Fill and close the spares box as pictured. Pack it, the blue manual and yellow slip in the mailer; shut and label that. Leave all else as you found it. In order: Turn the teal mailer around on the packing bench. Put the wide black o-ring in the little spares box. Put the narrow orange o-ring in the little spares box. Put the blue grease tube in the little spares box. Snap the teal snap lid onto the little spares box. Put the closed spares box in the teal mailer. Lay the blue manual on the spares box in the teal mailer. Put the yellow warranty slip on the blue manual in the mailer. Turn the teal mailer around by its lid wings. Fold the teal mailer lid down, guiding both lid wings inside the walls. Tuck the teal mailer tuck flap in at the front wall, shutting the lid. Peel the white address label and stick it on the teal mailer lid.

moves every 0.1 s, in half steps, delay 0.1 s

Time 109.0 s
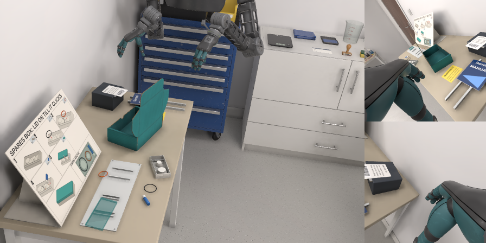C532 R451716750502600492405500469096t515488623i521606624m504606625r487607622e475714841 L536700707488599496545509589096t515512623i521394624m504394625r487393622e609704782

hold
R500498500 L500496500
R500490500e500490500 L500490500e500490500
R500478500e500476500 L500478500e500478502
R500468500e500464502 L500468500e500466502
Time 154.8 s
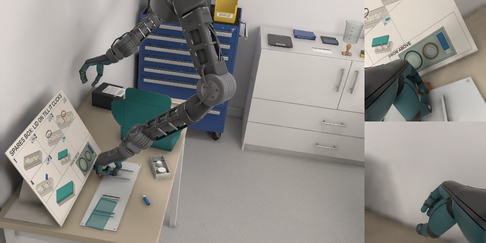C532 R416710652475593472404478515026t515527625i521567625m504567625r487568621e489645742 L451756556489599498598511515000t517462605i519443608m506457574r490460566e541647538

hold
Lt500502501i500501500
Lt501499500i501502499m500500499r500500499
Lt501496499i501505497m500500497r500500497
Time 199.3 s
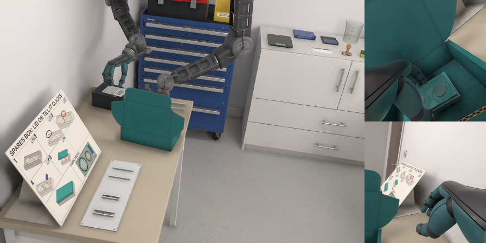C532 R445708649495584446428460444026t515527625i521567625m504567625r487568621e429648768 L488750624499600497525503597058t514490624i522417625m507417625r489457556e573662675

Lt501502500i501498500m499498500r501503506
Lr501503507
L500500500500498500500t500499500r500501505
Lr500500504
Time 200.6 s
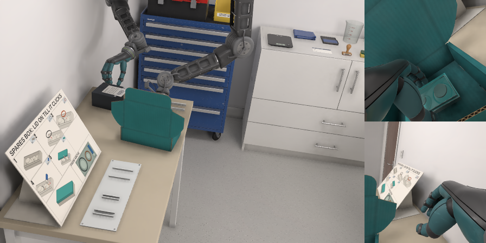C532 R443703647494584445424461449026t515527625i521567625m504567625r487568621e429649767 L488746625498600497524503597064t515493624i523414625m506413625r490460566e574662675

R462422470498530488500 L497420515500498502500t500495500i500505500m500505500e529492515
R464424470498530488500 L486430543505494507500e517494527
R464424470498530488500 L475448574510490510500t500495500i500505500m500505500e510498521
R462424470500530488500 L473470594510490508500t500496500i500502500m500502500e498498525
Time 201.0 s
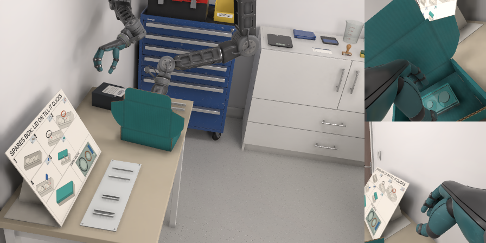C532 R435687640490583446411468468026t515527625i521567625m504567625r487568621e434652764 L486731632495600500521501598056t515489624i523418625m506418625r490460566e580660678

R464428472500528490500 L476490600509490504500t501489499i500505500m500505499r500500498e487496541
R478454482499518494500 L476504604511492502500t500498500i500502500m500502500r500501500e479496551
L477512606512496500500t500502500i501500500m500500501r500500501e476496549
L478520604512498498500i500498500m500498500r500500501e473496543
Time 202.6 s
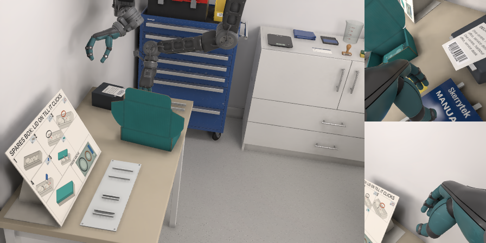C532 R429675636487584447405474483026t515527625i521567625m504567625r487568621e441657755 L475743692502598521511479597050t515486624i523420625m506420625r490460566e562659694

L508536497502498500500t500496500i500503500m500502500r500500499e490508467
L504530499t500502500i500501500m500500501r500500501e487506474
L502522500t500501500e489502482
L500512502502500500500t500496500i500502500m500502500r500500499e493502485
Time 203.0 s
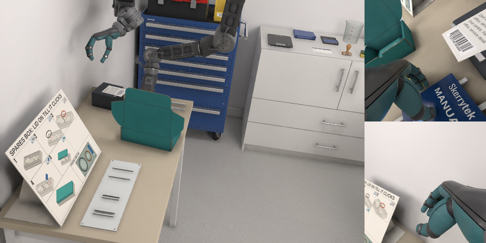C532 R429675636487584447405474483026t515527625i521567625m504567625r487568621e441657755 L476750692502598521510479597046t515483624i524422625m506422626r490460566e559661687

L499504506504500499500t500497500i500504500m500504499r500501500e497502486
L501502508506500499500t501495500i500502500r500500499e498502488
L502504510506500499500t501490499i500505500m500505499r500500497e498500490
L502504510504500499500t501485497i499507499m500508498e499500494
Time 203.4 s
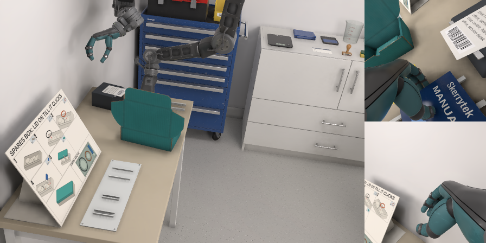C532 R429674636487584447405474483026t515527625i521567625m504567625r487568621e441657755 L476751693503597525510475596040t515480624i524425625m506425625r490460565e558661684

L502502510506500499500t502485497i499508499m500508498r500500497
L503502504514500497500t502485496i499509498m500508498r500500497
L501502496520500498500t502487497
L501502492524500498500t501490498i500508499m500505500r500500497
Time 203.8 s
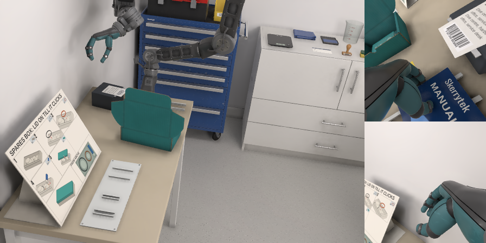C532 R429675636487584447405474483026t515527625i521567625m504567625r487568621e441657755 L476751694504594533510467594021t515468622i523431625m506434623r490460561e559662683

L501502494526500497500t501493499r500499497
L501500494526500497500t500493499i500506500m500504500
L501500492526500497500t500493499i499506499m500504499r500499498
L501500492526500497500t500493499i499507499m500505499r500499498
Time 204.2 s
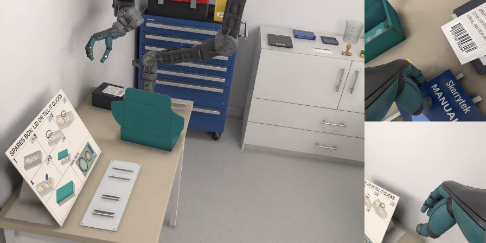C532 R429675636487584447405474483026t515527625i521567625m504567625r487568621e441657755 L476751693505586550509450586010t516462621i523436625m506438623r490459558e560662680

L501500494524500498500i499506499m499505499
L499496496514500497500t501493498i500505499m499505499r500499499
L500494498t501492497i500505499m500506498
L500492500r500499500
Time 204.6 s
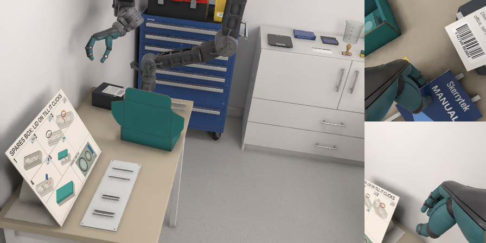C532 R429674636487584447405474483026t515527625i521567625m504567625r487568621e441657755 L476750693507579562508438578004t516460622i523441624m506441624r490458556e560662678

L500494500500500500500
L500494500t501492497
L500494500m499505498
L500494500
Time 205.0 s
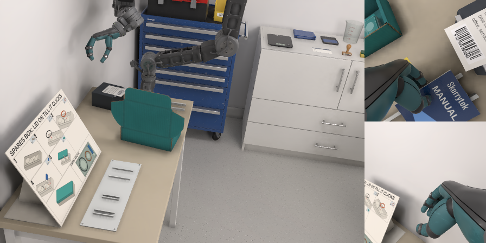C532 R429675636487584447405474483026t515527625i521567625m504567625r487568621e441657755 L476748693507578562508438578002t516459621i523442624m507442623r490457556e561662678

L500492500
L501486504i500503499
L501484508m500505499e508500497
L500482510
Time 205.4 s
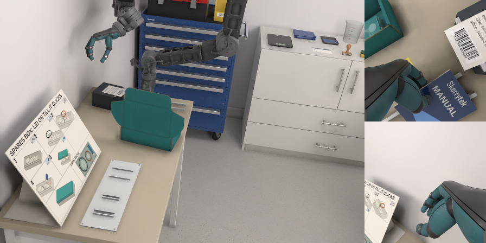C532 R429675636487584447405474483026t515527625i521567625m504567625r487568621e441657755 L476746693507578562508438578001t516458621i523442624m506442623r490457556e561662678

L500480510t500492497
L501480514i499504499m500505498
L501482514
L501480514t500492497
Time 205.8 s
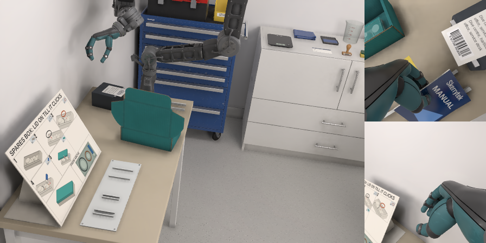C532 R429675636487584447405474483026t515527625i521567625m504567625r487568621e441657755 L476742696507579562508438578000t516458621i523442624m506443624r490457556e563662679

L502474512
L501466508t500491497
L501460504
L498474502
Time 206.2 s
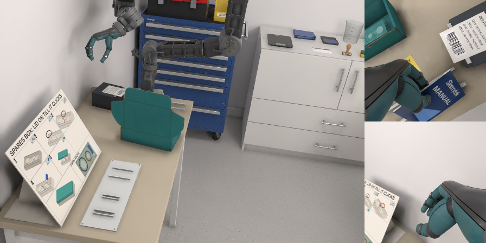C532 R429675636487584447405474483026t515527625i521567625m504567625r487568621e441657755 L477736698507579561508438578000t516458621i523442624m506444624r490457556e565662680

L500490500m499505498
Li500504499
L500500500
L500500498500502502500
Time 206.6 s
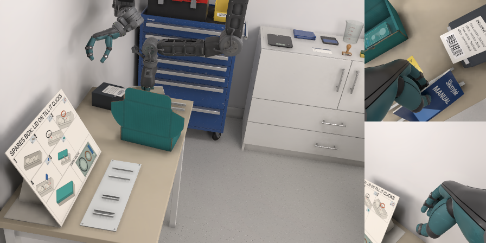C532 R429675636487584447405474483026t515527625i521567625m504567625r487568621e441657755 L477733698507579561508438578000t516458622i523442624m506444623r490457556e565662680

L503490483497514505500
L508480464491528508500
L511476457490534510500
L509476458490534512500e525500449
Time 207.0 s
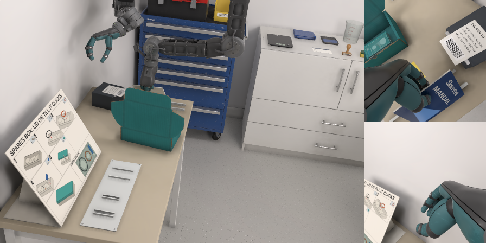C532 R429675636487584447405474483026t515527625i521567625m504567625r487568621e441657755 L478730693512581557522442579000t516458622i524443624m505444624r490457556e567662677

L509476462492534512500
L509476462492534510500
L510478466492536510500
L508480466492536512500
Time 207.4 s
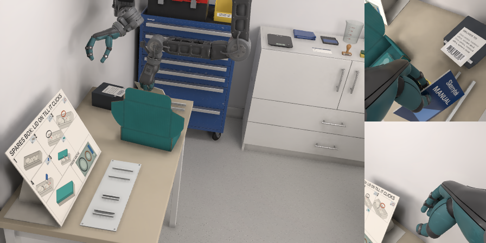C532 R429675636487584447405474483026t515527625i521567625m504567625r487568621e441657755 L480725685518586547546450573000t516458622i524443624m505444624r490457556e573662667

L508480468494536509500t500490496i499505499
L509480470494534509500
L509480470492534510500
L509482472492536510500
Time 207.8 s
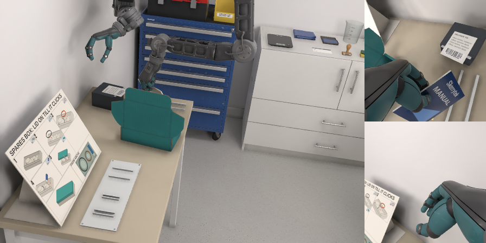C532 R429674636487584447405474483026t515527625i521567625m504567625r487568621e441657755 L482721677522590536568459561000t516458622i523443625m505444624r490457556e577660657

L506482475494536509500e514484453
L506482477493536507500e512484453
L508484476493536507500e512484457
L508486476493536507500e513484459
